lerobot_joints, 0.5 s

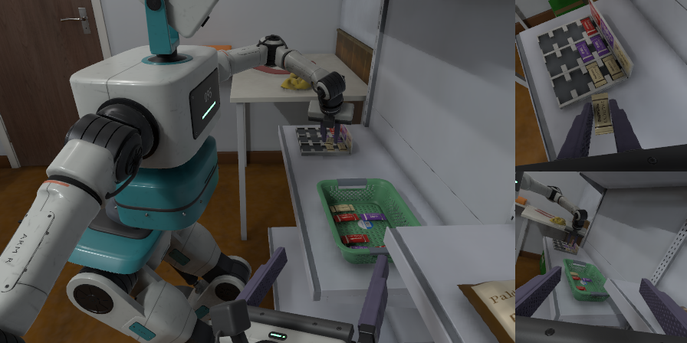R joints -18 65 28 94 -29 81 -95, 399 -338 251, 30 95 -7, 92 -27 27, 128. L joints 94 60 -102 114 -115 105 134, 433 414 98, 8 54 -84, 99 -14 0, 27. Torso joints 203. Base. Camera 364 -694 589, -14 86 -50, 99 16 -1
{"right_j1.pos": -18.0, "right_j2.pos": 65.2, "right_j3.pos": 28.2, "right_j4.pos": 94.4, "right_j5.pos": -28.8, "right_j6.pos": 80.7, "right_j7.pos": -95.3, "right_grip.pos": 100, "left_j1.pos": 94.5, "left_j2.pos": 60.5, "left_j3.pos": -101.7, "left_j4.pos": 114.1, "left_j5.pos": -114.7, "left_j6.pos": 105.5, "left_j7.pos": 133.8, "left_grip.pos": 21, "t1.pos": 203.4, "forward.pos": 0.0, "left.pos": 0.0, "turn_left.pos": 0.0}

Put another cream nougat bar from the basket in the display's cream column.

{"right_j1.pos": -17.9, "right_j2.pos": 65.0, "right_j3.pos": 27.7, "right_j4.pos": 94.2, "right_j5.pos": -28.9, "right_j6.pos": 80.8, "right_j7.pos": -95.8, "right_grip.pos": 100, "left_j1.pos": 90.6, "left_j2.pos": 69.8, "left_j3.pos": -103.6, "left_j4.pos": 106.0, "left_j5.pos": -116.9, "left_j6.pos": 101.3, "left_j7.pos": 135.2, "left_grip.pos": 17, "t1.pos": 206.9, "forward.pos": 0.0, "left.pos": 0.0, "turn_left.pos": 0.0}
